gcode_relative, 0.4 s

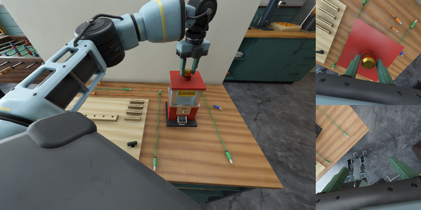R 378 -281 405, -1 1 -100, 0 -100 -1, 110. L 607 175 269, 0 0 -100, 73 -68 0, 42. Base. Head 32 45. Camera 153 43 522, 60 37 -71, 53 -85 0

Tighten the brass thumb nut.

T2 G91 G1 X0.4 Y-0.3 Z0.0 A0.1 B-0.1 C50.0 S41.7
